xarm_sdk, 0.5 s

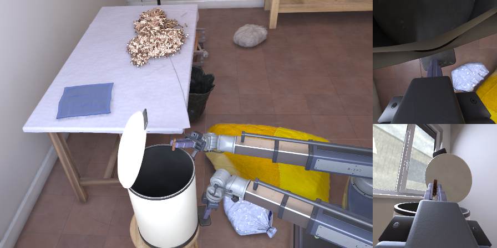R 773 5 760, 36 72 59, 89 -45 0, 9. L 667 32 389, 24 6 -97, 23 -97 0, 0. Camera 493 766 1568, 22 -71 -66, -97 -25 -5
right.set_servo_cartesian([773.0, 4.6, 759.6, -0.3, -54.1, -116.3])
right.set_gripper_position(101)
left.set_servo_cartesian([666.5, 32.1, 389.3, -179.8, -14.0, 13.1])
left.set_gripper_position(0)

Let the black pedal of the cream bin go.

right.set_servo_cartesian([772.9, 4.6, 759.4, -0.3, -54.2, -116.3])
right.set_gripper_position(345)
left.set_servo_cartesian([666.4, 31.9, 389.8, -179.8, -14.0, 13.1])
left.set_gripper_position(2)
